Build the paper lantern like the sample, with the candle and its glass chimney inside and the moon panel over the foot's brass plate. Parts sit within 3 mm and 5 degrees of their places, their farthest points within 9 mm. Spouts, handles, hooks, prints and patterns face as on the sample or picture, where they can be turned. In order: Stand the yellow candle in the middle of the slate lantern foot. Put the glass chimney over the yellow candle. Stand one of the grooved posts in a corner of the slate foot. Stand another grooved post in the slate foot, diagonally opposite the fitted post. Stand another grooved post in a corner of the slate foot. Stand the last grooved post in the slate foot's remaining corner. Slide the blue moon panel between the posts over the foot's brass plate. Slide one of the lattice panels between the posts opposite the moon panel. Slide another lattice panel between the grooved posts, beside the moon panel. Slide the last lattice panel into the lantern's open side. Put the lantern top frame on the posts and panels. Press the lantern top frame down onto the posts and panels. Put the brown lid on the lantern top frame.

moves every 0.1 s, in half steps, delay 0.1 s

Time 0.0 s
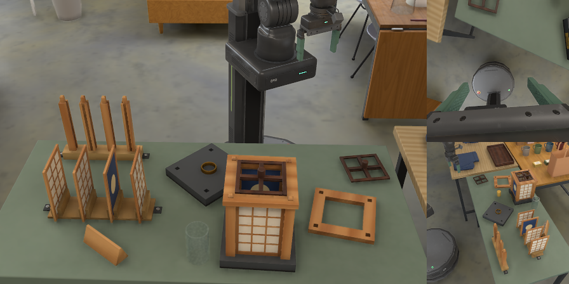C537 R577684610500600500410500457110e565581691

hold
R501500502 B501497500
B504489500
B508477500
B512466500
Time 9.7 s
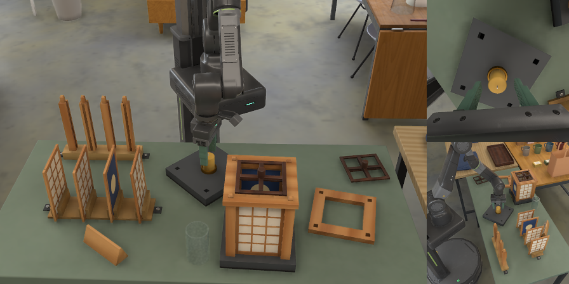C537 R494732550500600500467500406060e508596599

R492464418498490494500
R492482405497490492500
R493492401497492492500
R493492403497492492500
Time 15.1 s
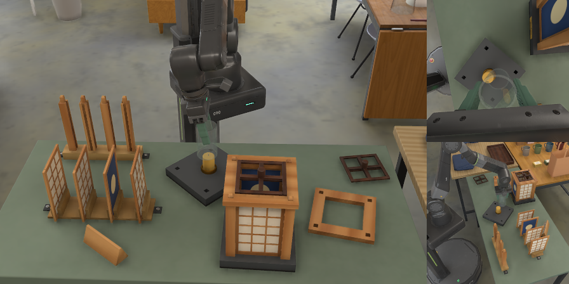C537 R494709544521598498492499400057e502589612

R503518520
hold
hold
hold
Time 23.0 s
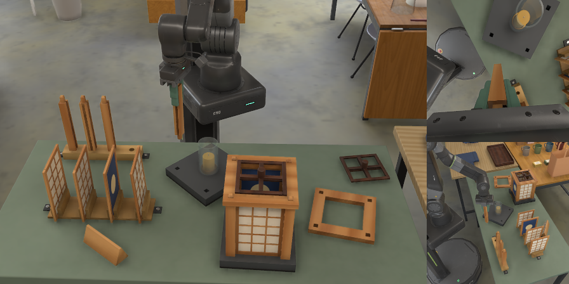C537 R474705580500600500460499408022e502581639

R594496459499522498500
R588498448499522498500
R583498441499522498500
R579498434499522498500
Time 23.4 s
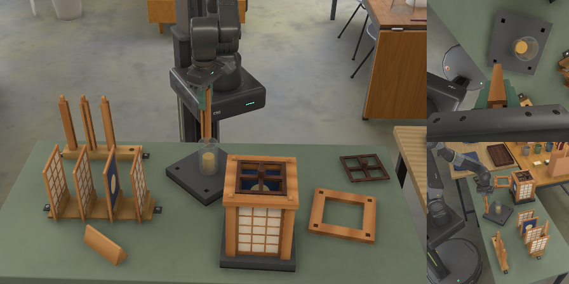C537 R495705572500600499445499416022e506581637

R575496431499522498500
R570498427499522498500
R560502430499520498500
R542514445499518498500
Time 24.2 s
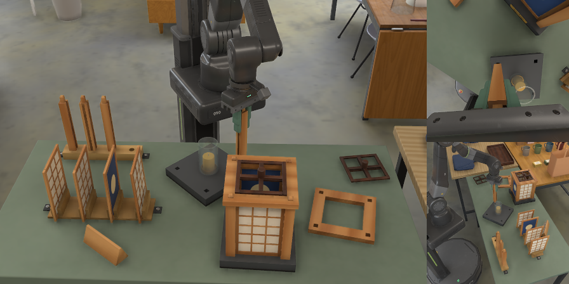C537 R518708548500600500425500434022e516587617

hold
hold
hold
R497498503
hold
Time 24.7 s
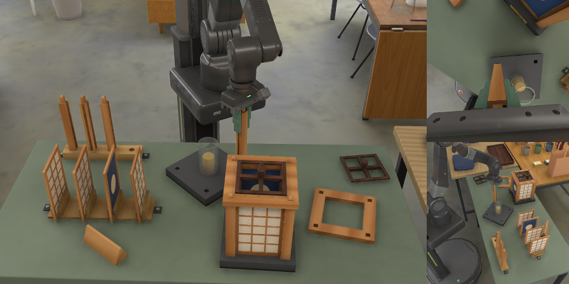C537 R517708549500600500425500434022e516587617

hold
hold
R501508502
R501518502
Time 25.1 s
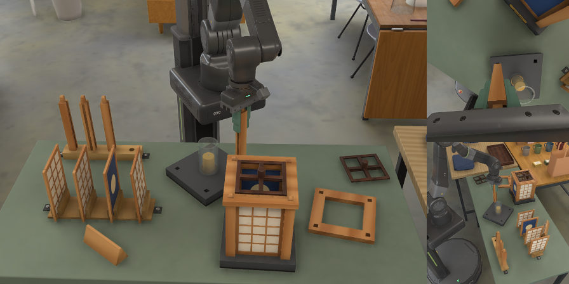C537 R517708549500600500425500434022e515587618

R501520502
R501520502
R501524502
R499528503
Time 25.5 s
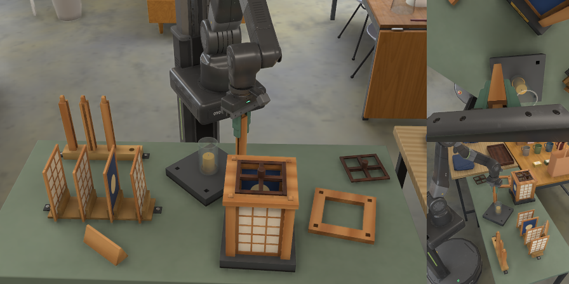C537 R517713549500600500425500434022e516588615

R499532503
R498534501
R498526501
R499516503500502500500
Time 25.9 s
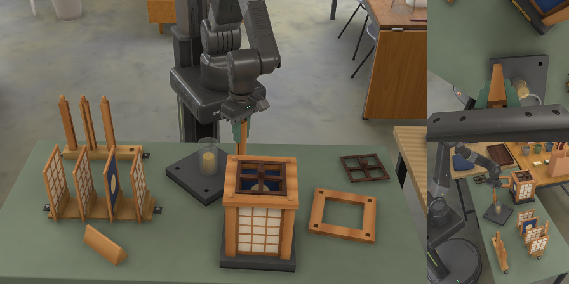C537 R517717549500600500425500434022e517590611

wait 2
R499506503
R499496503
R499494503
hold
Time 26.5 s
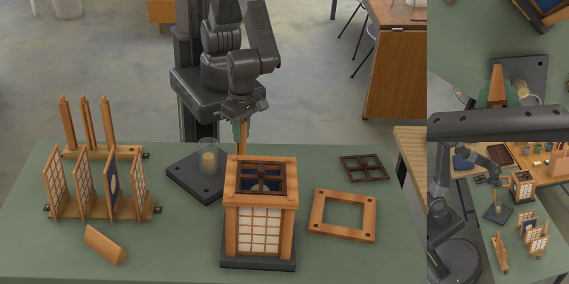C537 R517717549500600499425500434022e517590612

hold
R501494502500500500520
hold
hold
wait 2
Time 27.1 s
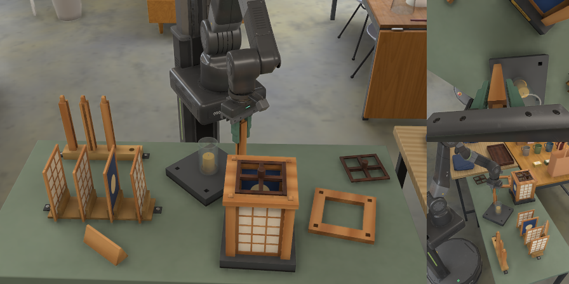C537 R517716549501600499425500434040e517589612

hold
hold
R499500503
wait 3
R501468502
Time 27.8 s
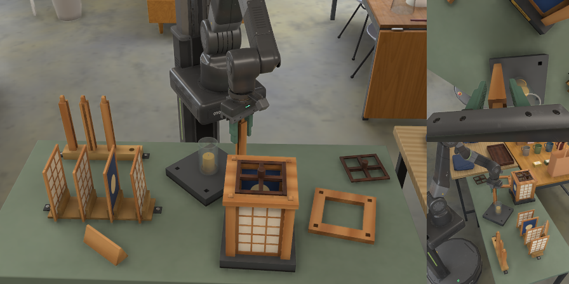C537 R517716549501600500425500434042e517589612

R501438502
R499418503
R495414504
R473418507500508500500
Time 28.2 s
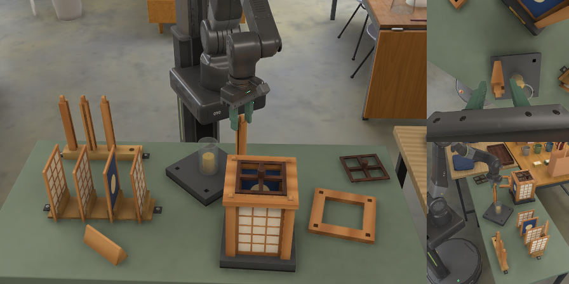C537 R517702549501600499425500434042e515586620

R446432515500514500500
R419458522500516500500
R401482526500518500500
R393494527501518502500
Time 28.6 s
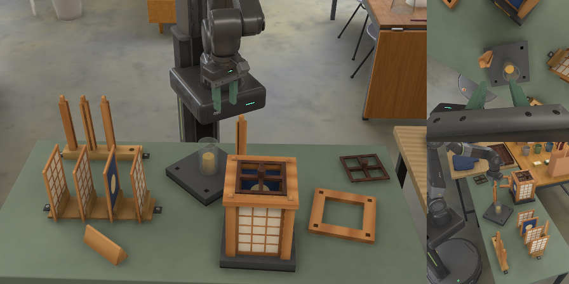C537 R503690552501600499419500442042e509582630

R393498527501518502500
R393500527501518502500
R393502527501518502500
R393502527501516502500
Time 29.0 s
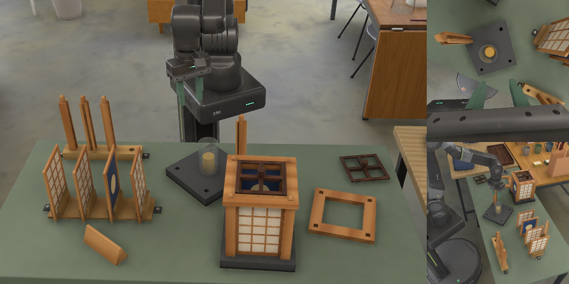C537 R480690557501600499411500454042e503582633

R393502527501516502500
R395500526501518502500
R395500526500518500500
R393502527500518500500
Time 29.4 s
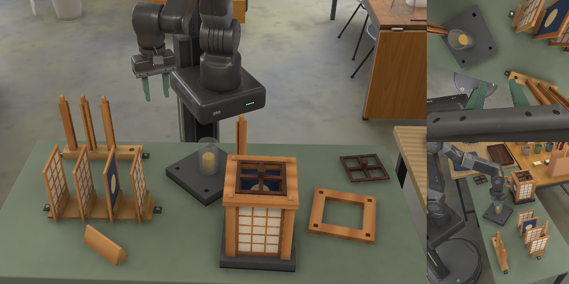C537 R456690563501600499406500466042e497582631

R392502525501518502500
R393500527501518502500
R395500526501518502500
R395500526501516502500
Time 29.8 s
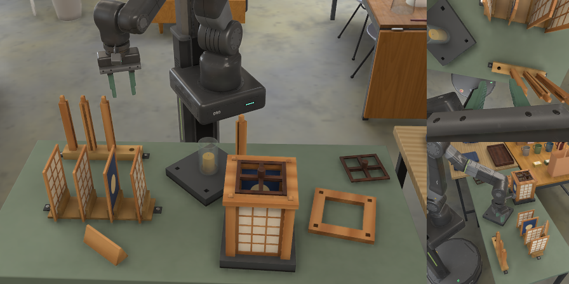C537 R432690568501600499402501479042e488584628

R395500526501516502500
R395500526501518502500
R395500526501518502500
R397502528501516502500
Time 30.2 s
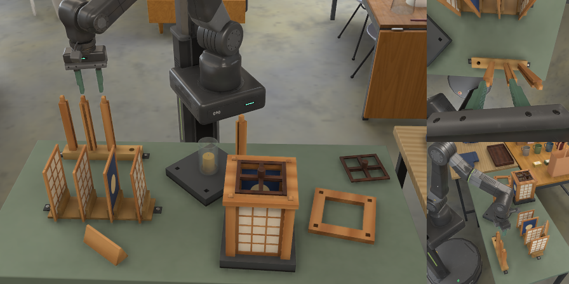C537 R409690574501600500400501492042e476588623

R403502526501516502500
R424506520501514502500
R446510515500510500500
R473506507
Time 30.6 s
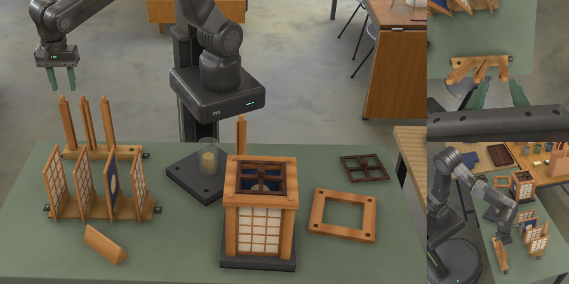C537 R389691578500600500400500503042e464594620

hold
hold
hold
hold
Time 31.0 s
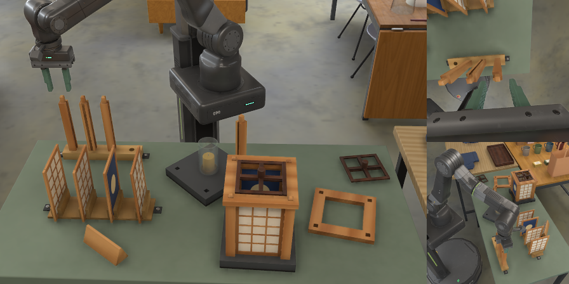C537 R387692579501600500400501504042e461595620

R504500499
hold
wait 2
R504522501
R504546501501502502500
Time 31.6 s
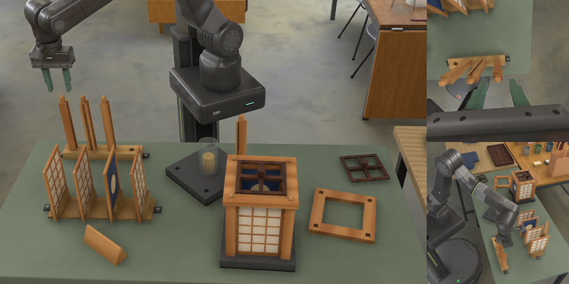C537 R387692578501600500400501504042e461595620

R503556501
R503558501498502501500
R503576501
R503588501500500500460
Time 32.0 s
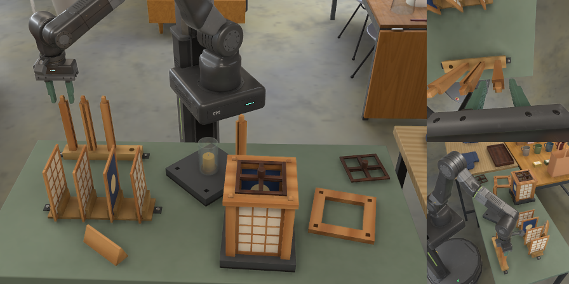C537 R388704579500600500400500506042e458598617

R502562499500500500460
R502524499500500500460
hold
hold
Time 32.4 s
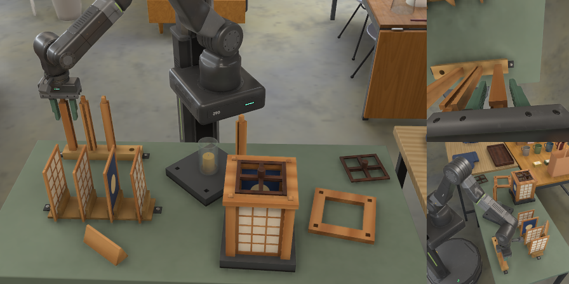C537 R388717578500600500400500506042e454602613

R501498502500500500478
hold
hold
hold
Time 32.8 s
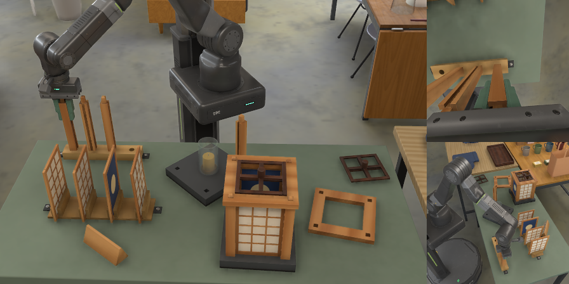C537 R388717579500600500400500506022e453602613

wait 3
R502476499
R504452499500502500500
R506432492500508500500
R509426478500514500500
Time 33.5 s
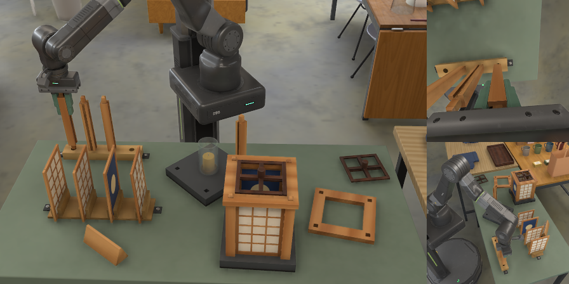C537 R388710578501600500400501507022e455601614

R517428452500520500500
R530442430500522500500
R545470416500522500500
R559498414500522500500
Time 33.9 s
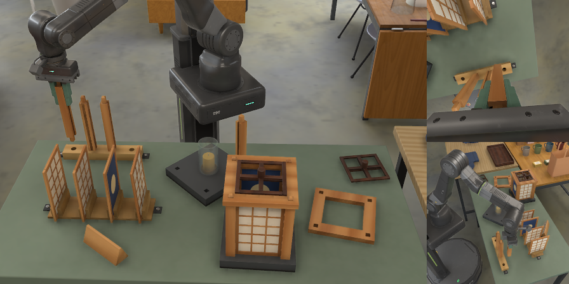C537 R393696566500600500402500522022e461598614

R573510425500522500500
R587508440498522501500
R599506461498522501500
R605508478500522500500
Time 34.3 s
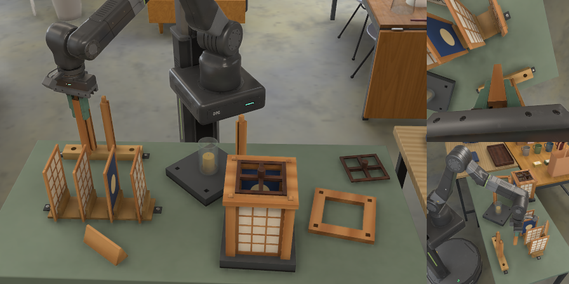C537 R410698551500600500408500538022e469597608

R606508493499522498500
R608510505499522498500
R608508513499522498500
R609508515500522500500
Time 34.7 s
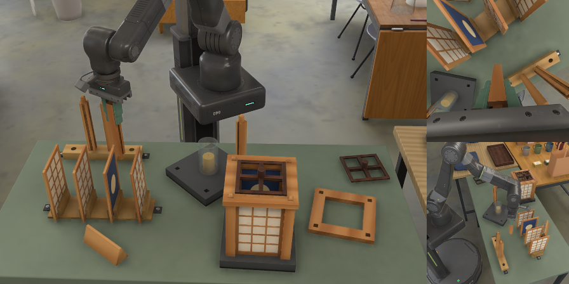C537 R433701550500600500415500553022e481592610

R607508515500522500500
R606508513499520498500
R606508505499520498500
R599510497500520500500
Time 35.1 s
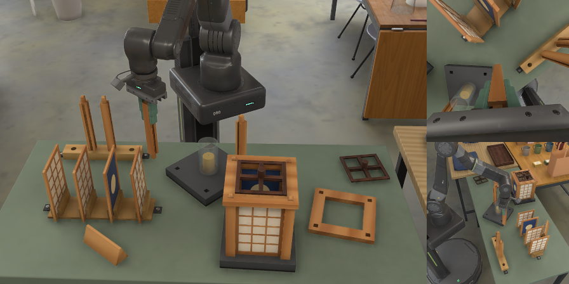C537 R456703553500600500425500566022e492588616

R575520495500518500500
R547528494499514498500
R520520497
hold
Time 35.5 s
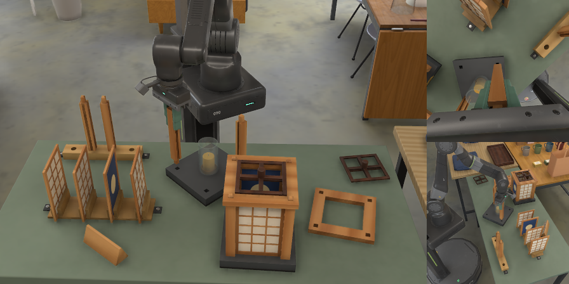C537 R471707552500600500434500575022e498587616

hold
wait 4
R501498504
R501498504500502500500
hold
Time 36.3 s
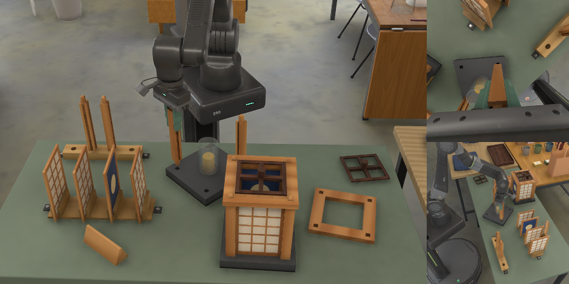C537 R471708552500600500434500575022e498587616

hold
R498508501
R498518501
R499522503
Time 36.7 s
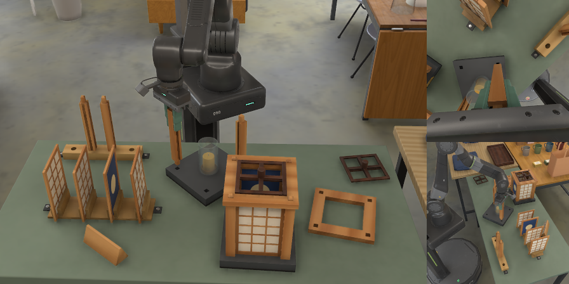C537 R470708552500600500434500575022e498588615

R501522502
R501524502
R501526502
R501532502
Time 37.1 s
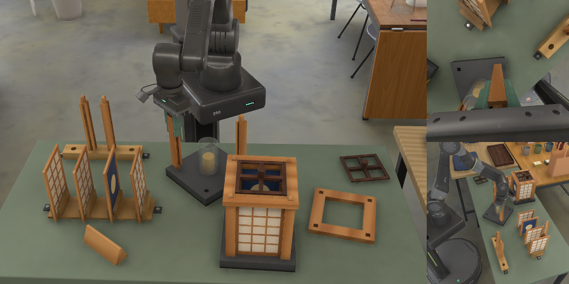C537 R470713552500600500434500575022e497589612

R501536502
R501528502
hold
hold
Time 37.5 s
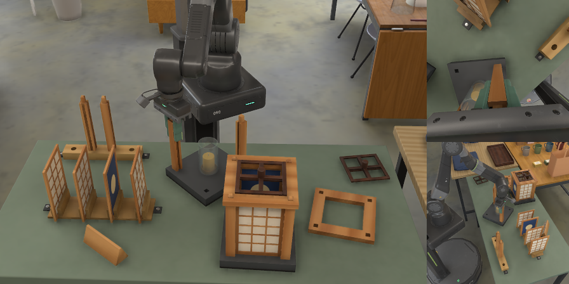C537 R470716552500600500434500575022e497590609

R501506502
R501496502
R501494502
hold
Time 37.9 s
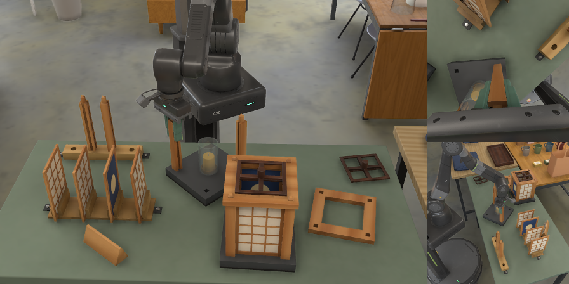C537 R470716552500600500434500575022e497590610

hold
R501494504500500500520
hold
hold
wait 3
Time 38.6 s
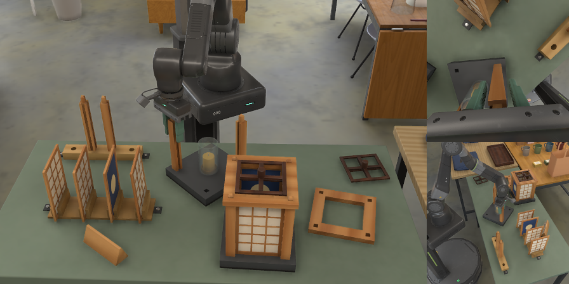C537 R470716552500600500434500575042e497590610

hold
hold
R501470502
R501438502
R501418502
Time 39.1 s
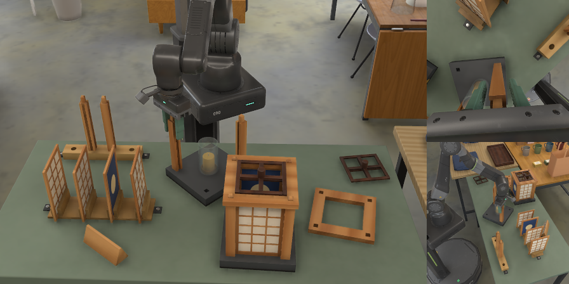C537 R470711552500600500434500575042e497589612

R497414503500498500500
R476420511500486500500
R452432521500474500500
R427456532500468500500
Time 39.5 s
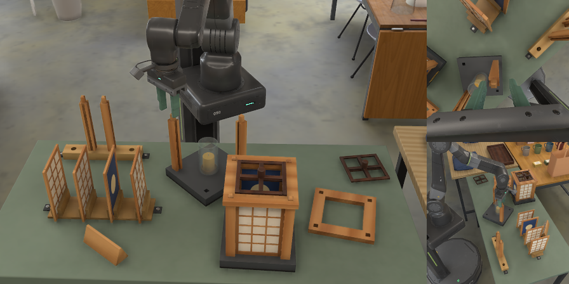C537 R466694553500600500429500570042e498585623

R408480539501468502500
R400494542501468502500
R400500542501468502500
R400502542501468502500
